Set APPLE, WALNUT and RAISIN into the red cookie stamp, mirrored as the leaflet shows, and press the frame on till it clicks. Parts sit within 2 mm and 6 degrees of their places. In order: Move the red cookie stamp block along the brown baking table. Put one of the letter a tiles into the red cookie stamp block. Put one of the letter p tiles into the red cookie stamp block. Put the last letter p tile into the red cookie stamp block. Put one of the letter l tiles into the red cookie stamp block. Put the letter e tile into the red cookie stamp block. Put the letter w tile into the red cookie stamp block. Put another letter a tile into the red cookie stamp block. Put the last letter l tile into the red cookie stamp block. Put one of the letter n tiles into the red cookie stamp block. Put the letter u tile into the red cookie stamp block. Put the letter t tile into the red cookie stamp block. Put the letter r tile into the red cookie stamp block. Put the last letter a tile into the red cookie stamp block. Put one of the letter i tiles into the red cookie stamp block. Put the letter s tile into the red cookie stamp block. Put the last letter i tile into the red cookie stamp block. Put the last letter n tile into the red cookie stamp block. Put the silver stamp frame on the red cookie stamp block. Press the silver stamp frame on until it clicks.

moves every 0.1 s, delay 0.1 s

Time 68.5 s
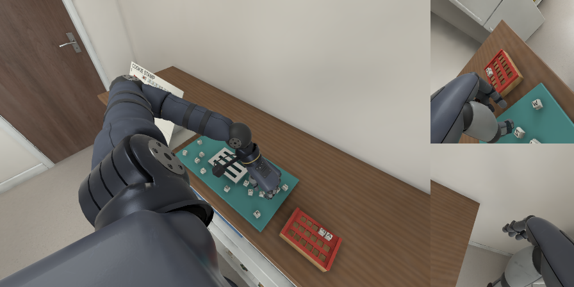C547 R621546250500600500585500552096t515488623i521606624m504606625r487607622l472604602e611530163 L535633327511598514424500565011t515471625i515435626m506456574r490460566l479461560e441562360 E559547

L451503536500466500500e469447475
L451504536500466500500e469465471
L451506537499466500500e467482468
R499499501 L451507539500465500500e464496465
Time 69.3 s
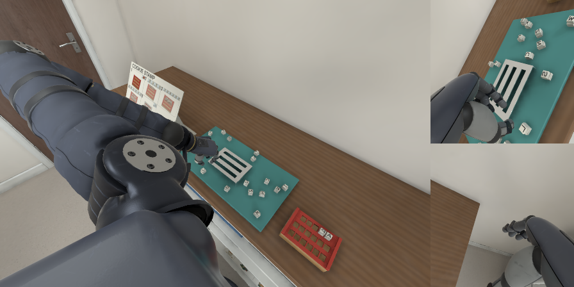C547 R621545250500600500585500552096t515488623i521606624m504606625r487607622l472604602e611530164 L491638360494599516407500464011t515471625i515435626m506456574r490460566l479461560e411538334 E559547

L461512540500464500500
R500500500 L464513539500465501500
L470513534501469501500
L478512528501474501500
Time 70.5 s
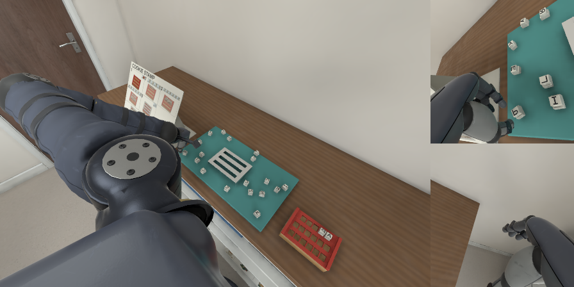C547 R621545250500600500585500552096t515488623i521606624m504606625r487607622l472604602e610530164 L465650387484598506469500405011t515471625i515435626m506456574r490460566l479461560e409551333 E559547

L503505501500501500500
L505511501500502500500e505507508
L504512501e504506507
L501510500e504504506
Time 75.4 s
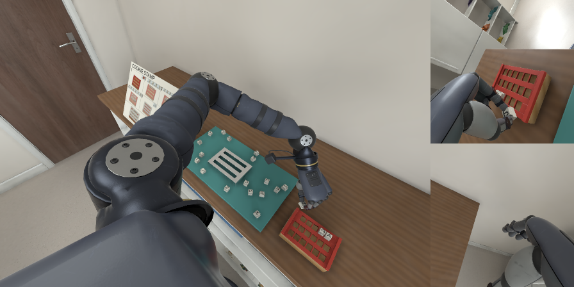C547 R621546250500600500585500552096t515488623i521606624m504606625r487607622l472604602e611530164 L575639318517598499485504599003t515465624i516442626m507455563r490457556l478458551e495566365 E559547

L513506480500535500500e546510479
L512506483500535499500e544507477
L509507487500531499500
L506507491501525500500
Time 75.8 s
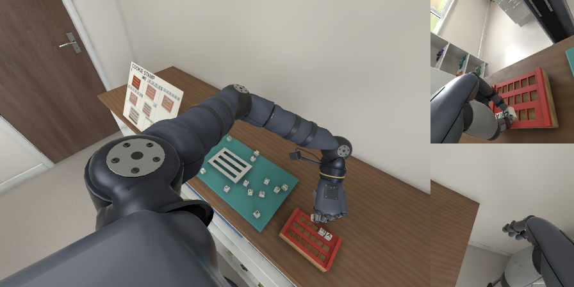C547 R621546250500600500585500552096t515488623i521606624m504606625r487607622l472604602e611530164 L581642308515598489538504592003t515465624i516442626m507455563r490457556l478458551e516570356 E559547

L504506494501518500500
L502505497500513500500
L500504499500507500500
L500503500501503500500
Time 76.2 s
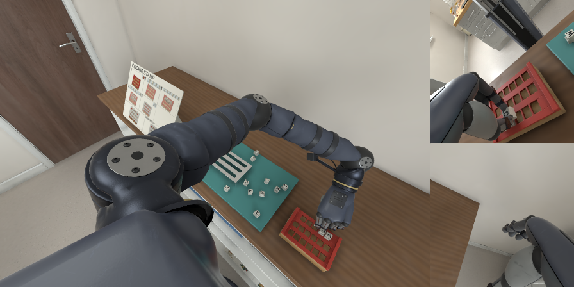C547 R621545250500600500585500552096t515488623i521606624m504606625r487607622l472604602e611530164 L583644305511598485564504576003t515465624i516442626m507455563r490457556l478458551e526573349 E559547

L500502500
hold
hold
L500504500
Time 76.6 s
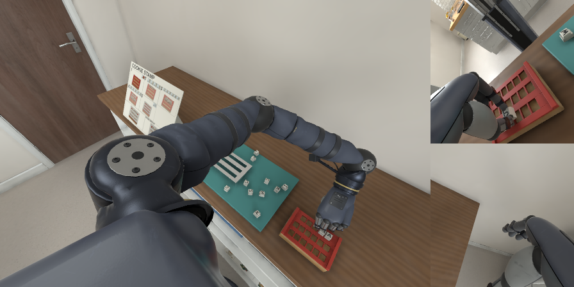C547 R621545250500600500585500552096t515488623i521606624m504606625r487607622l472604602e611530164 L583645305511598486567503575003t515465624i516442626m507455563r490457556l478458551e527573348 E559547

L501508500
L501509500
L501507500
L500505500
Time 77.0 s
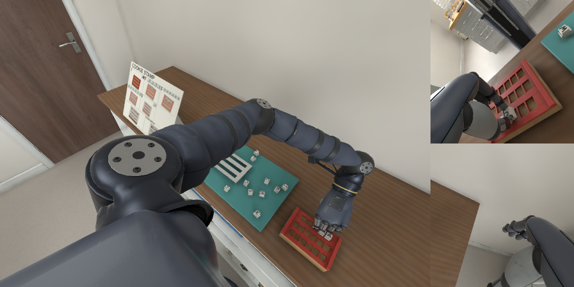C547 R621545250500600500585500552096t515488623i521606624m504606625r487607622l472604602e611530164 L583648305511598486566503575003t515465624i516442626m507455563r490457556l478458551e527575347 E559547

L500504500e501499499
L500504500e501498499
L500503500
hold
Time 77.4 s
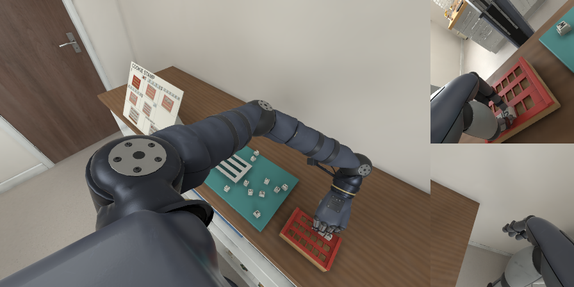C547 R621545250500600500585500552096t515488623i521606624m504606625r487607622l472604602e611530164 L584650305511598486566503575002t515465624i516441626m507455563r490457556l478458551e528575347 E559547

L500501500
hold
hold
Lt502490497i502511496
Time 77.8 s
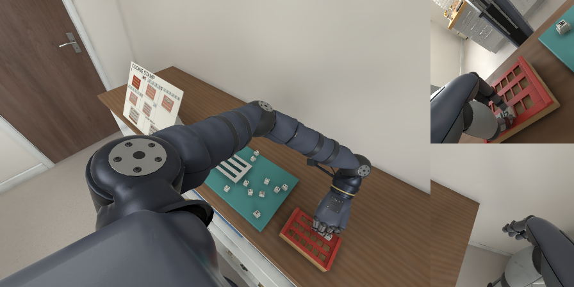C547 R621545250500600500585500552096t515488623i521606624m504606625r487607622l472604602e611530164 L584651305511598486566503575002t515465624i516441626m507455563r490457556l478458551e528575347 E559547

Lt501497499i501504499
Lt500501500i500499500
Lt500502500i500498500
Lt500503500i499496500
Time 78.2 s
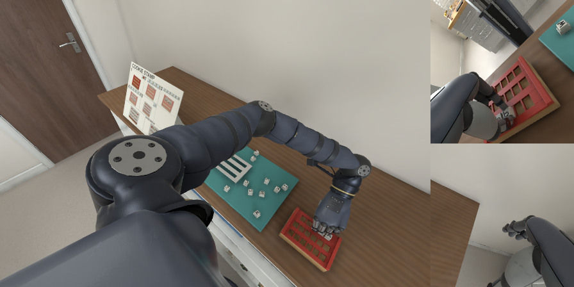C547 R621545250500600500585500552096t515488623i521606624m504606625r487607622l472604602e611530164 L584651305511598486566503575005t515467624i516441626m507455563r490457556l478458551e528575347 E559547

Lt500504500i499495500
Lt500505500i499494500m500502503r500502504l501502503
Lt500502500i500497500m500501503r500501503l500501503
Lm500501507r500502507l501502505
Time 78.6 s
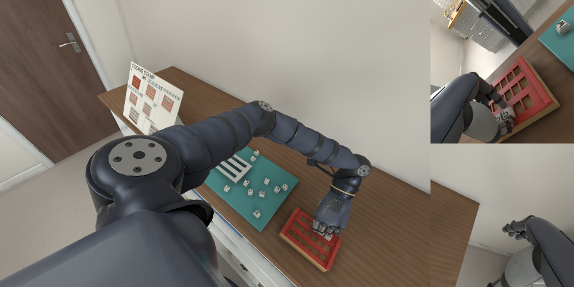C547 R621545250500600500585500552096t515488623i521606624m504606625r487607622l472604602e611530164 L583651305511598486566503575012t515472624i515435626m507456565r490458558l478459553e528575346 E559547

Lm500500504r500500504l500501503
L500498500501500501500i500501499
L500490499508500506500m500500502r500500502l500500502
L500482498514500510500r500500502
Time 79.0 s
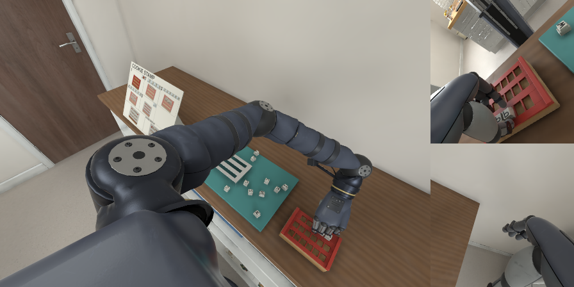C547 R621545250500600500585500552096t515488623i521606624m504606625r487607622l472604602e611530164 L583650305509599488566503575011t515471624i515435625m507456569r490459562l478460556e528575346 E559547

L496484502510497507500m500500502r500500502
L488491509503494503500m500500502r500500502l500500502
L476495518500490501500m500500502e474493524
L467495526500487500500m499500502r500501501e460489532
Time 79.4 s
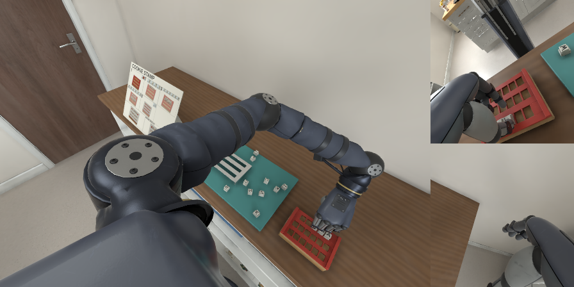C547 R621546250500600500585500552096t515488623i521606624m504606625r487607622l472604602e610530165 L579644308500600500561500579011t515471624i515435625m507457572r490459565l478460559e529570347 E559547

L458495534500485500500m499500502r500501501e448491535
L452496538499486500500e440491533
L451498539499489500500m500500501
L452499539500493500500
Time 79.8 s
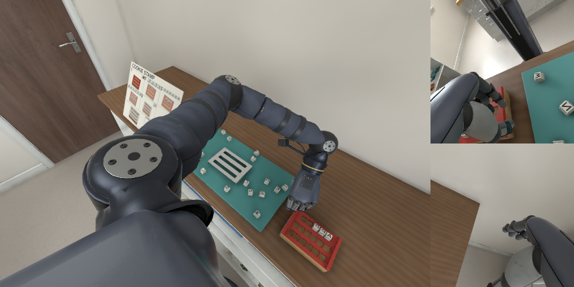C547 R621546250500600500585500552096t515488623i521606624m504606625r487607622l472604602e611530164 L560643323501600500543500590011t515471624i515435625m506457574r490460566l478460560e508566361 E559547

L452500540500496501500
L452501540500498501500e450491509
L452502540500501501500e455491505
L452501540500503501500e459492502
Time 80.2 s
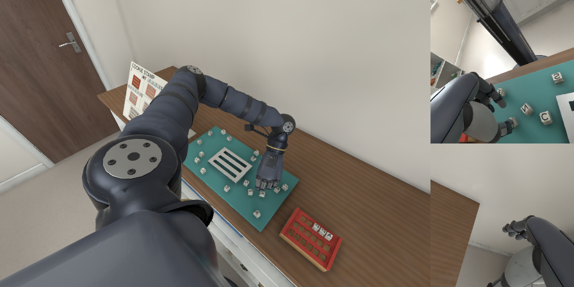C547 R621545250500600500585500552096t515488623i521606624m504606625r487607622l472604602e611530164 L538642341501600500538500592011t515471624i515435625m506457574r490460566l478460560e483562368 E559547

R500500500e499497499 L451502541500505501500
L452503541500507500500
L453503540501509500500
L453504540501510501500
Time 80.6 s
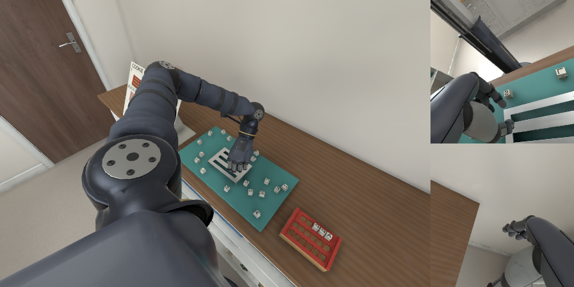C547 R621545250500600500585500552096t515488623i521606624m504606625r487607622l472604602e610530164 L517644359501600500546500589011t515471624i515435625m506457574r490460566l478460560e466559367 E559547

L453505541500511501500
L453505540500512501500
L459506535501512501500
L466507529501510500500
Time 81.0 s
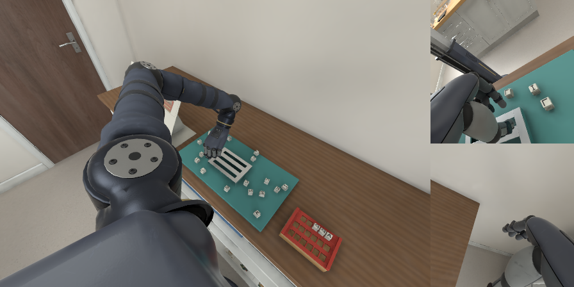C547 R621545250500600500585500552096t515488623i521606624m504606625r487607622l472604602e610530164 L495646376500600499560500580011t515471624i515435625m506457574r490460566l478460560e454559365 E559547

L476507521501507500500
L485507514501505501500
L493506507
L498504502500501500500
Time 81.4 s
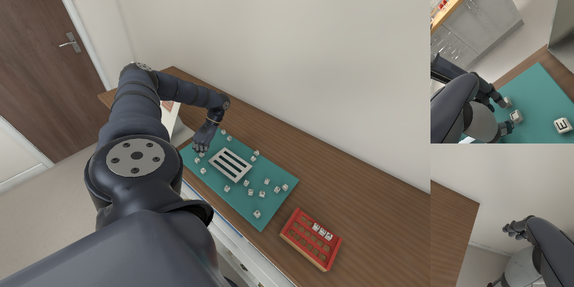C547 R621545250500600500585500552096t515488623i521606624m504606625r487607622l472604602e611530164 L486649385500600500568500573011t515471624i515435625m506457574r490460566l478460560e451559364 E559547

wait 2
L500500500
hold
L500501500
L500505500
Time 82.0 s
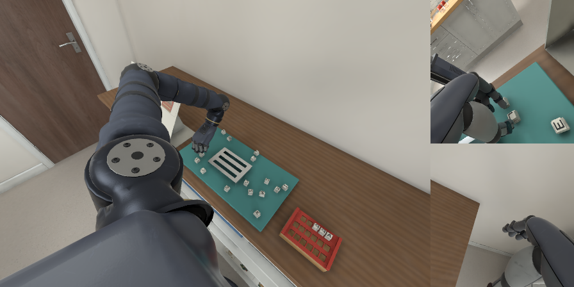C547 R621545250500600500585500552096t515488623i521606624m504606625r487607622l472604602e610530164 L486650385500600500568500573011t515471624i515435625m506457574r490460566l478460560e452560364 E559547

L500510499
L500511499
L500510500
L500508500
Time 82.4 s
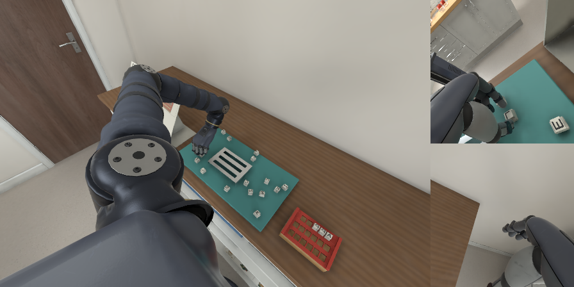C547 R621545250500600500585500552096t515488623i521606624m504606625r487607622l472604602e610530164 L486653385500600500568500573011t515471624i515435625m506457574r490460566l478460560e453561365 E559547

L500505500e504498501
L500502500501500500500
R500500499
hold
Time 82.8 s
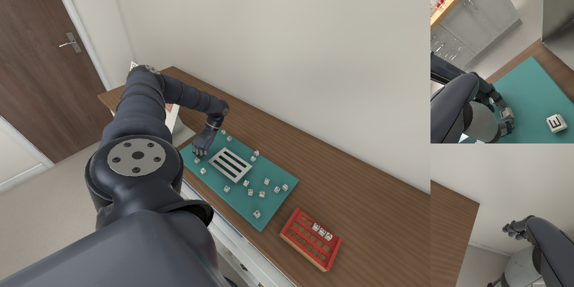C547 R621546250500600500585500552096t515488623i521606624m504606625r487607622l472604602e610530164 L486656385500600500568500573011t515471624i515435625m506457574r490460566l478460560e455561365 E559547

Lt500496500i500503500
Lt500495500
Lt500495500i500504500
Lt500500499i500502500
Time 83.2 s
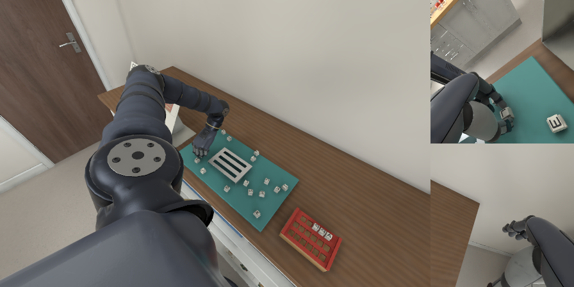C547 R621546250500600500585500552096t515488623i521606624m504606625r487607622l472604602e610530163 L485656385500600501568499573007t515468625i515437625m506457574r490460566l478460560e455561365 E559547

Lt500496499i500504499r500500499
Lt501493498i501506498m500500498r500500497l501500498
Lm500500497
Lt501493498i501506498m500500497r500500497l501500497
Lm500500497r500500497
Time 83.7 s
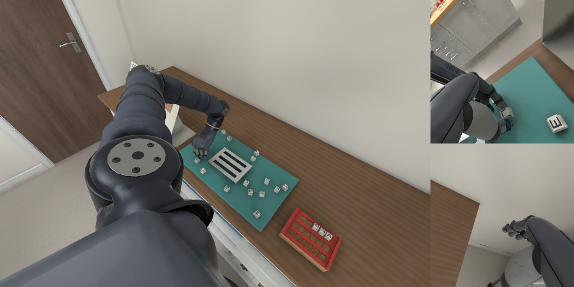C547 R621546250500600500585500552096t515488623i521606624m504606625r487607622l472604602e610530163 L485656385500600501568499573004t515466624i516439625m506457572r490460564l479460558e455561365 E559547

Lm500500497l500500498
Lt500495499r500499498l500499498
L500499500m500500498
L500491500
L500482500499500500500
